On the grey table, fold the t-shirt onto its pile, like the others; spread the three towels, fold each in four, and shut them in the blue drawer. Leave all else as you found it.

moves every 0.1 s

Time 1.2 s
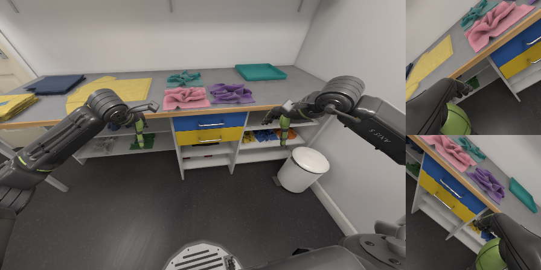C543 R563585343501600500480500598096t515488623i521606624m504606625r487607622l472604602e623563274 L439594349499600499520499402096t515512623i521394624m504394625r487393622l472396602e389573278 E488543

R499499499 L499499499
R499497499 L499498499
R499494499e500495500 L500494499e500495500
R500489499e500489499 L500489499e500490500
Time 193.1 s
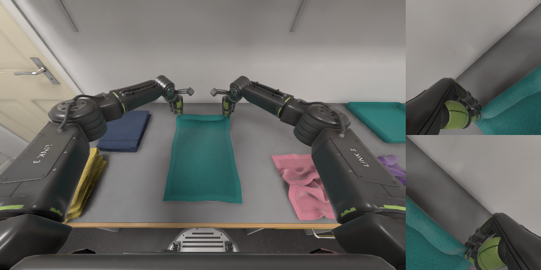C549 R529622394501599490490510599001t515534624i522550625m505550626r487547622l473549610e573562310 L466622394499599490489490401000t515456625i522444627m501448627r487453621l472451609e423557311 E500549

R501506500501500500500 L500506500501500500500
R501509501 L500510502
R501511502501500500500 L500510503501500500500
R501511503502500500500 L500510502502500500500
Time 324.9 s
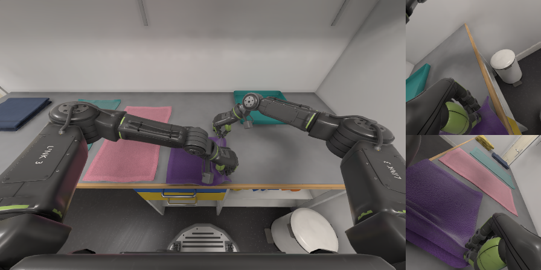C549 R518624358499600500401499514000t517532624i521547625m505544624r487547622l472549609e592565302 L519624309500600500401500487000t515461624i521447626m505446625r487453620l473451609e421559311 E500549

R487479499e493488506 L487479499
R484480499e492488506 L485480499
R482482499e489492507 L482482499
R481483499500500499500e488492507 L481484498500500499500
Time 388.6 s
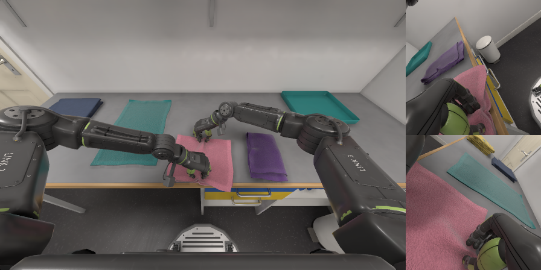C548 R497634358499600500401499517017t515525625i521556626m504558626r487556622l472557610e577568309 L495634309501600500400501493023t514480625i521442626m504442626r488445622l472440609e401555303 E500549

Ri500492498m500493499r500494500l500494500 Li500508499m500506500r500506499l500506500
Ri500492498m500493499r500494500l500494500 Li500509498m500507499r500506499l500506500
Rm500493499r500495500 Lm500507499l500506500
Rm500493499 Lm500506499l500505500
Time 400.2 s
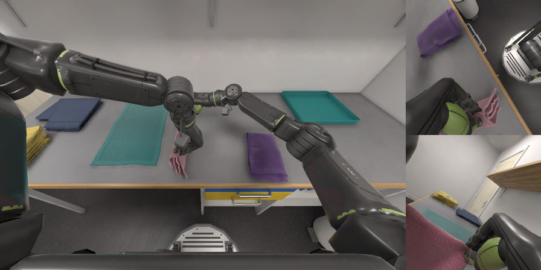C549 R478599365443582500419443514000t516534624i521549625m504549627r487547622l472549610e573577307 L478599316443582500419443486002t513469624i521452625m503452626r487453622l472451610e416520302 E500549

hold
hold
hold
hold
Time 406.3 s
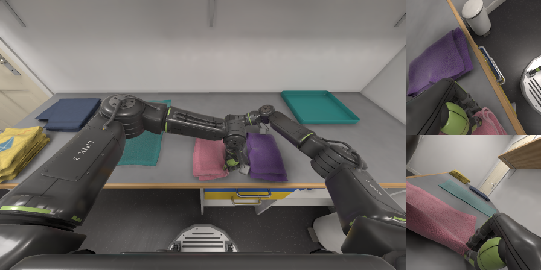C549 R524631365457591500410458514000t516533624i521548625m504549626r487547622l472549610e591584296 L524631316457590500410458486002t513468624i521452625m503452626r487453622l472451610e449556314 E500549

Rt505543477 Lt508457477i496525486
Rt503533486i498486493m501494495r499506501l499506501 Lt506467485i498514492m502505495r499493501l499494501
Rt500508497i500509501m500513500r499517501l498515501 L499499499500500499500t503491497i500491501m501487500r500486501l498485501
Rt499488501i499520501m500521499r500524500l500522500 Lt502510501i500479501m501481500r500476501l500478500
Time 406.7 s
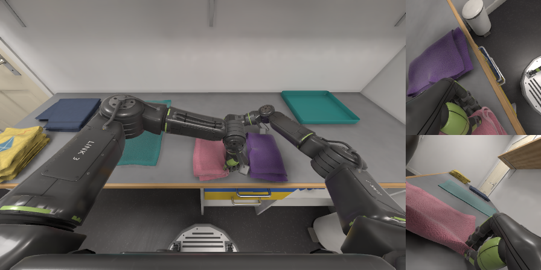C549 R524631365458591500410458514004t516536623i522553626m504556626r486557623l470559611e590584296 L524631316458591500410458486007t514465623i522445626m504443626r487444622l471441611e449556314 E500549

R499498499500500499500t498484501i498523500m500517499l501520499 Lt502515501i499480500m500478500r500483500l501480499
Rt499482501i499520499m500515499r501511499l502511499 L500498499500500499500t501518501i498481498m500484498r501491499l502488499
R500499499500500499500t500493500i500509499m500507500r501505499l501506499 Lt500508500i499491499m500493499r500494499l501494499
R500499499500500499500i500501500m500503500 L499499499500500499500t500501500i500498500
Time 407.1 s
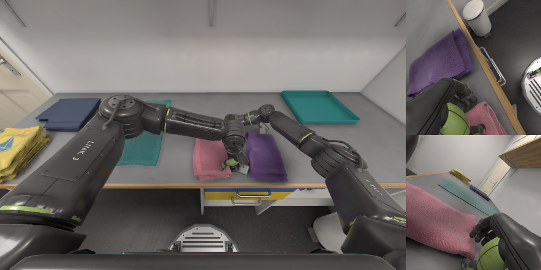C549 R524631365459591500410459514040t515520624i521575625m504574625r488573622l472575609e591584296 L524631316459591500410459486042t515482624i520425625m504425625r487428622l472425609e449556314 E500549

R500498499500500498500t500501500 L500499499500500498500m500502500
R502498498500500497500 L503498499500500497500r500499500
R505497498501500497500 L505497499500500497500m500501500
R507496499501500497500 L506496500500500497500
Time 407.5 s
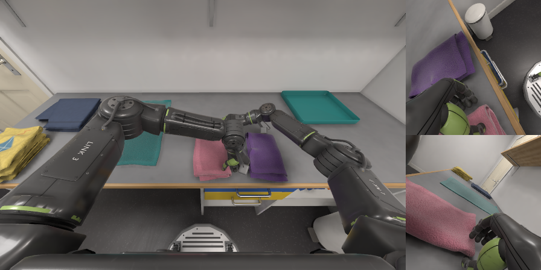C549 R526630365462593500408463514038t515521624i521573626m504574625r488574621l472576609e592583296 L526630316462593500408463486039t515480624i521427625m504427625r487426622l472424609e448557314 E500549

R508495499500500496500 L507495500500500496500
R506493499500500495500 L506493499500500495500
R504490499500500494500 L504490499500500494500
R503485499500500493500 L503486499501500493500
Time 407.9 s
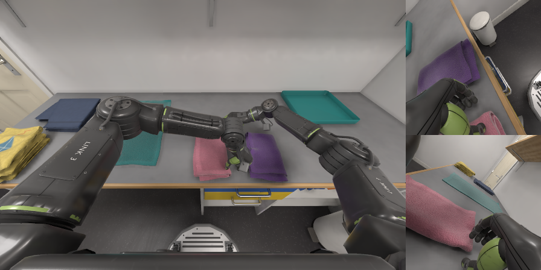C549 R529627365470595500406470514038t515521624i521573626m504574625r488574621l472576609e594580296 L529627316470595500406470486038t515480624i521427625m504427625r487426622l472424609e447557314 E500549

R502481499500500493500 L503482499501500493500
R502479498500500493500 L502479499500500494500
R502478498500500494500 L501478498500500494500
R501478499500500495500 L501479499500500494500
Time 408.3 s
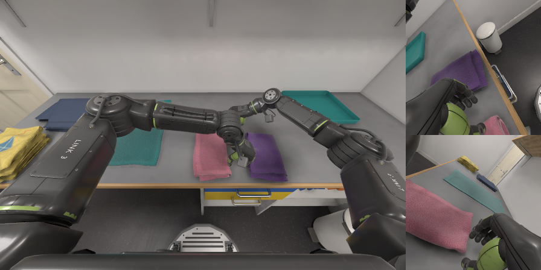C549 R531619365479598500403479514038t515521624i521573626m504574625r488574621l472576609e596573297 L531619316479598500403480486038t515480624i521427625m504427625r487426622l472424609e442555314 E500549

R500480499500500496500 L501481499500500495500e494491501
R500488499500500497500e500490503 L500488499e497493500
R500495499
hold
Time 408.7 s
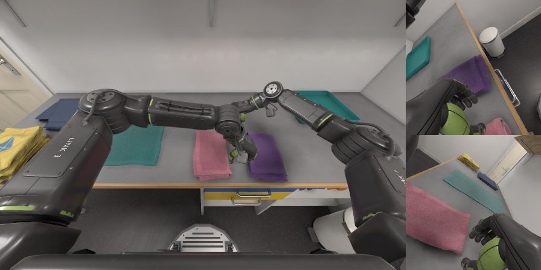C549 R531614365483598500403483514038t515521624i521573626m504574625r488574621l472576609e597569298 L531615316482598500403483486038t515480624i521427625m504427625r487426622l472424609e441552314 E500549

hold
hold
hold
R498498503500504499500 L488497507500496499500
R498497507499508498500 L478496515501491497500
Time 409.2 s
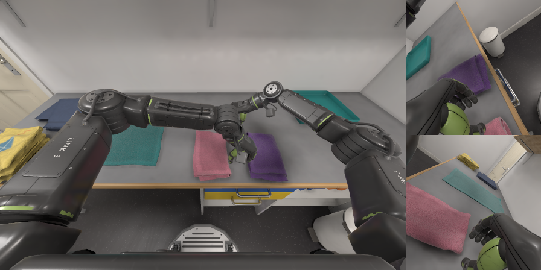C549 R531615366483599500403483516038t515521624i521573626m504574625r488574621l472576609e596569298 L529615317483598500403483484038t515480624i521427625m504427625r487426622l472424609e438552314 E500549

R497497509499511497500 L473495519501489496500
R497497510499512496500 L471496521501488497500
R498497511499513496500 L469496524501487497500
R498497512499515497500 L468496526501486496500
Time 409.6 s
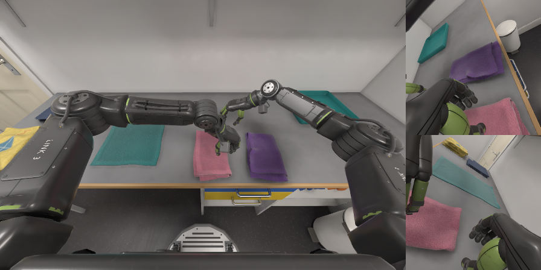C549 R531614370488599501407489534038t515521624i521573626m504574625r488574621l472576609e596566299 L518613327488599498407488466038t515480624i521427625m504427625r487426622l472424609e425553312 E500549

R498497513499516496500 L467497529502485496500e470498492
R497497514499516496500 L466497531502484496500
R497498515499516496500 L465497533502483496500
R497499516499517495500 L466498534501483496500
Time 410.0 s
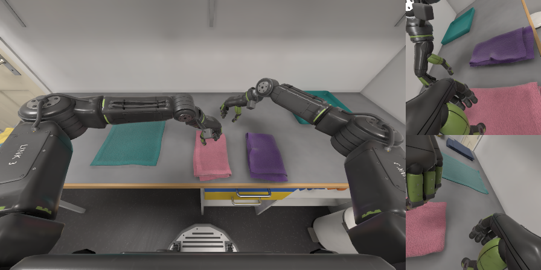C549 R530614377494600501417495556038t515521624i521573626m504574625r488574621l472576609e594563301 L503612341495600499418495444038t515480624i521427625m504427625r487426622l472424609e412553308 E500549

R497498517499518495500e487487509 L467498536501483496500
R497498516499518497500e486487510 L468499538502482496500
R498499516500518498500 L470500539501482498500
R498500517500518499500 L471500540500482500500
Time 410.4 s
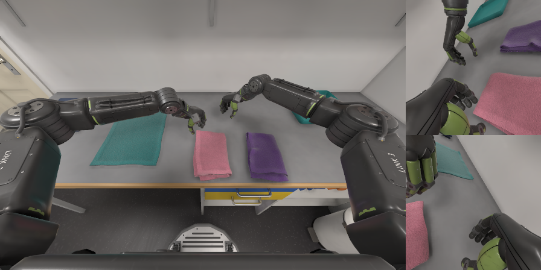C549 R530613385500600500435500576038t515521624i521573626m504574625r488574621l472576609e589557305 L490612358500600499436500424038t515480624i521427625m504427625r487426622l472424609e406554305 E500549

R498501517500517500500 L473501540501482500500e504500502
R498502516500517500500 L474503539501483500500e506500503
R497502515501517500500 L476504539500483500500e512502506
R497504514500516500500 L477504538500484500500e516504508
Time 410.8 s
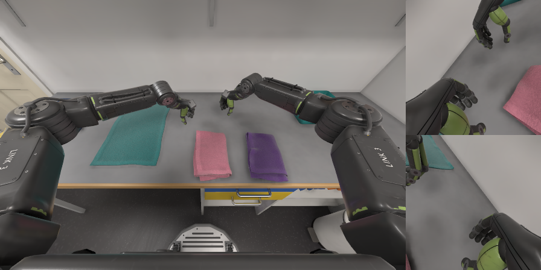C549 R529615393500600500458500591038t515521624i521573626m504574625r488574621l472576609e582556308 L479614376500600499458499409038t515480624i521427625m504427625r487426622l472424609e409555306 E500549

R498502515500515500500 L479503538501485500500
R498504513500515500500 L481505536501485500500
R498504512500514500500 L484505533501486500500
R498503511501513500500 L486504531501488501500
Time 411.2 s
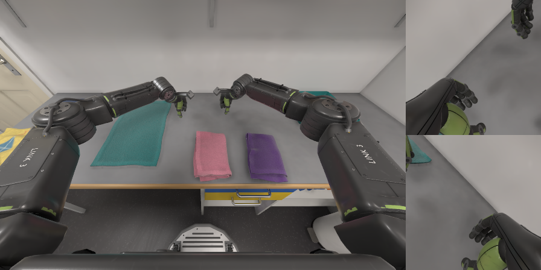C549 R528618399500600500479500598038t515521624i521573626m504574625r488574621l472576609e573557311 L470618392501600499480500402038t515480624i521427625m504427625r487426622l472424609e417558309 E500549

R498503510501511500500 L487504529500489501500
R499503508500509500500 L490503524500490500500
R499501504500506500500 L495501514501494500500
hold
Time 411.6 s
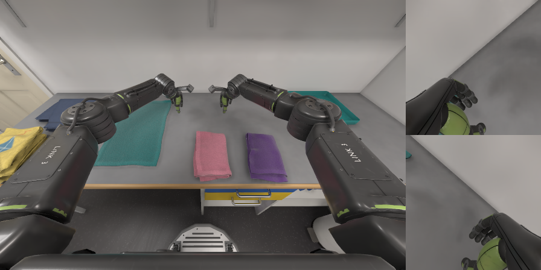C549 R527619403500600500493500600038t515521624i521573626m504574625r488574621l472576609e566558312 L466619403500600499493499400038t515480624i521427625m504427625r487426622l472424609e427560311 E500549

hold
hold
L500499498
hold
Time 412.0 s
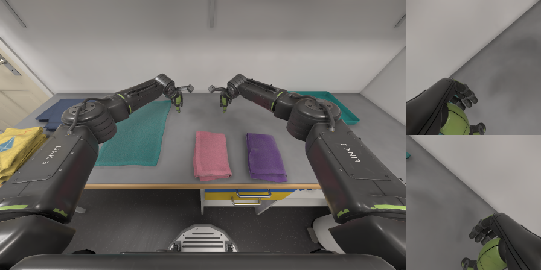C549 R527619403500600500493500600038t515521624i521573626m504574625r488574621l472576609e566558312 L466619403500600500493500400038t515480624i521427625m504427625r487426622l472424609e427560312 E500549

R501500499
R501500498 L501499498
hold
hold
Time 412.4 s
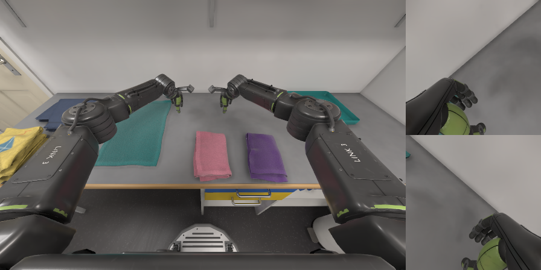C549 R528619403500600500493500600038t515521624i521573626m504574625r488574621l472576609e566558312 L466620403500600500493500400038t515480624i521427625m504427625r487426622l472424609e427560312 E500549

hold
B501502500
B503509500
B507518500
B511528500
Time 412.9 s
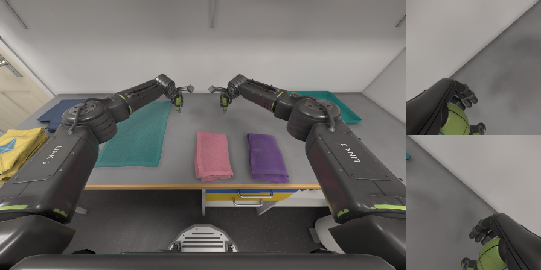C549 R527619404499600500493500600038t515521624i521573626m504574625r488574621l472576609e564558313 L465619404499600500493500400038t515480624i521427625m504427625r487426622l472424609e425560312 E500549

B514537501
B517544501
B519550500
L500498498 B521556500
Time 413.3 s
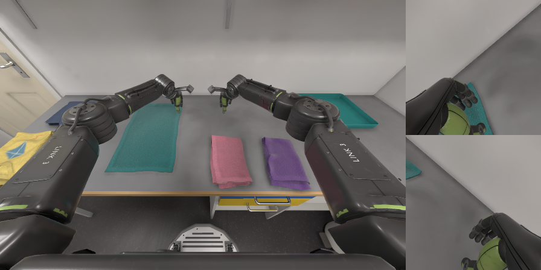C549 R527620403500600500493500600038t515521624i521573626m504574625r488574621l472576609e565558312 L465620403500600500493500400038t515480624i521427625m504427625r487426622l472424609e427560312 E500549

B522560500
B523561501
B524562501
B524562500
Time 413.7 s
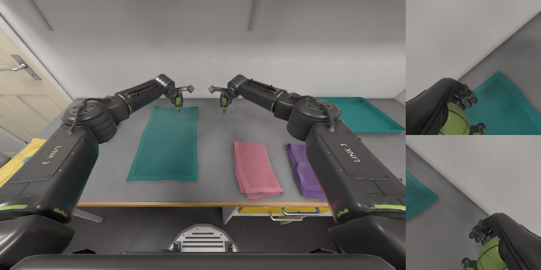C549 R528619403500600500493500600038t515521624i521573626m504574625r488574621l472576609e566558312 L466619403500600500493500400038t515480624i521427625m504427625r487426622l472424609e427560312 E500549

B523559500
B521556501
B519551501
B517545500
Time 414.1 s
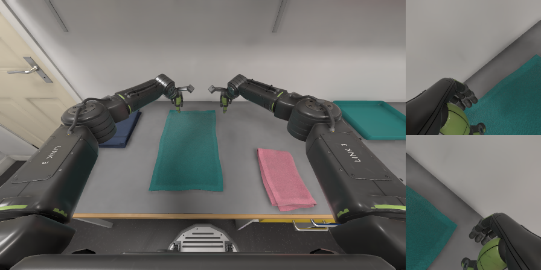C549 R528619403500600500493500600038t515521624i521573626m504574625r488574621l472576609e567558312 L466620403500600500493500400038t515480624i521427625m504427625r487426622l472424609e428560311 E500549

B514537500
B511529500
B507519500
B504510500
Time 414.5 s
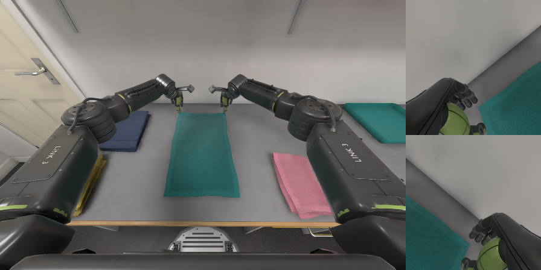C549 R529619403500600500493500600038t515521624i521573626m504574625r488574621l472576609e568558311 L467620403500600500493500400038t515480624i521427625m504427625r487426622l472424609e428560311 E500549

hold
hold
hold
hold
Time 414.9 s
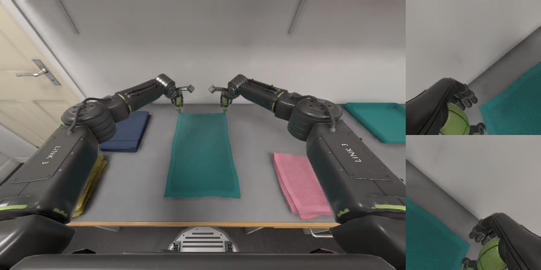C549 R528619403500600500493500600038t515521624i521573626m504574625r488574621l472576609e566558312 L466619403500600500493500400038t515480624i521427625m504427625r487426622l472424609e426560312 E500549

hold
hold
hold
R501498498
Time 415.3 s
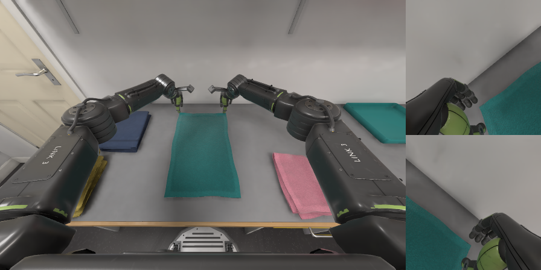C549 R528619403500600500493500600038t515521624i521573626m504574625r488574621l472576609e566558312 L466620403500600500493500400038t515480624i521427625m504427625r487426622l472424609e427560312 E500549

hold
hold
R501506500 L500506500
R503513503 L501513502
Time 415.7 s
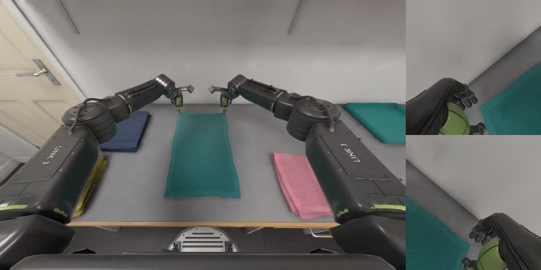C549 R528620404500600500493500600038t515521624i521573626m504574625r488574621l472576609e566559312 L466621404500600500493500400038t515480624i521427625m504427625r487426622l472424609e428561312 E500549

R503518504 L501517504
R503518504 L501518504
R503517502 L501517502
R502515501 L501515501
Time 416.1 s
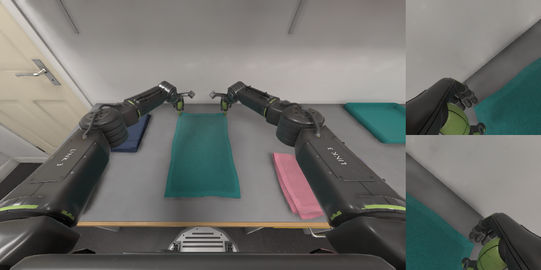C549 R529629406500600500493500600038t515521624i521573626m504574625r488574621l472576609e560564312 L466629406500600500493500400038t515480624i521427625m504427625r487426622l472424609e434566312 E500549

R502512500 L500512500
R501511498 L500512499
R501509498 L499509499
R500507498 L500507498
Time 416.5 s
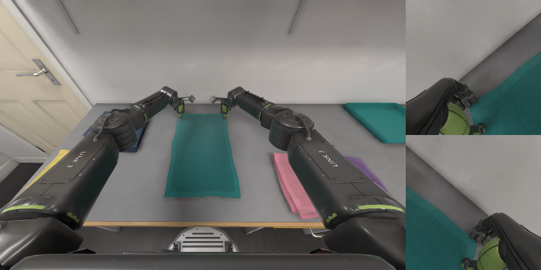C549 R530634407500600500493500600038t515521624i521573626m504574625r488574621l472576609e556568312 L466634407500600500493500400038t515480624i521427625m504427625r487426622l472424609e439569312 E500549

R500503498 L500505498
R500502497500501500500 L500502498
L500501497
Lt500499500
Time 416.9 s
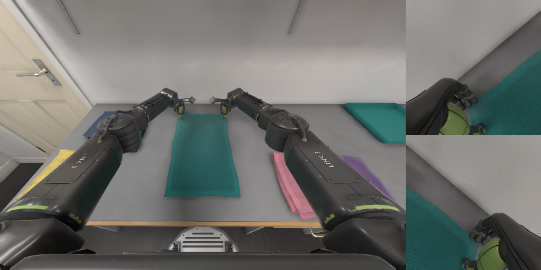C549 R530635407500600500494500600038t515520624i521572626m504573625r488574621l472576609e554569312 L466636407500600500493500400038t515480624i521427625m504427625r487426622l472424609e441570312 E500549

Ri501501500
Rt501501500
Rt501505500i500495500m500495500r500495500l500495500 Lt500495500i500505500m500504500r500505500l500505500
R500502496 L500502496
R500502494t500505500i500494500m500495500l500495500 L500502495i500506500m500505500r500505500l500505500
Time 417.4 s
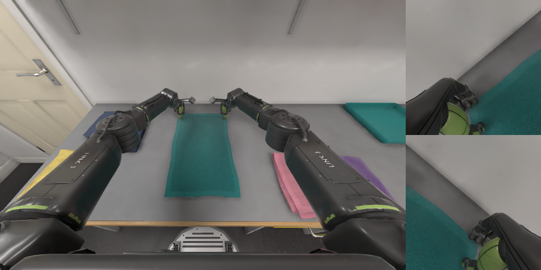C549 R530635407500600500494500600032t515522624i521569626m504570625r488569621l472572609e555569312 L466636407500600500493500400033t515478624i521430626m504430625r487431622l472429609e440570312 E500549

R500502493t500505500i500494500m500495500r500495500l500495500 L500502494t500495500i500506500m500505500r500506500l500505500
R500502494t500505500i500494500m500495500l500495500 L499502493t500495500i500506500l500505500
R500502494t501504500i500494500m500495500r500495500l501495500 L499502493t500495500i500507500m500505500r500506500l500505500
R500502493t501504500i500493500m500495500r500495500l501495500 L499502494t500495500i500507499m500505500r500506500l500505500
